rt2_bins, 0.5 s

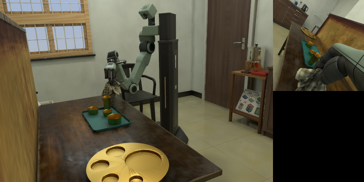R 161 529 862, -9 29 -95, -29 91 31, 0, tips 19 45 149, 30 60 150, 8 61 149, -14 52 68. Base. Camera -608 1824 1185, 40 -88 -25, -92 -40 -5

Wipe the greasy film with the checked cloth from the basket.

0 117 133 97 128 128 128 255 128 128 128 128 128 128 128 128 128 128 128 128 128 128 128
